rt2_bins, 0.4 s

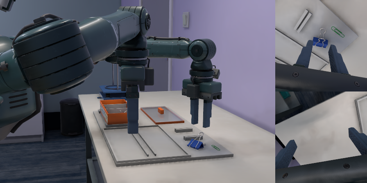R 393 -136 958, 0 0 -100, 0 100 0, 110. L 597 119 884, 1 1 -100, 59 -81 0, 34. Base. Camera 377 -887 1157, 4 98 -18, 100 -4 0

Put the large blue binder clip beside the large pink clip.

0 128 128 128 128 128 128 0 128 127 114 128 128 130 176 128 128 128
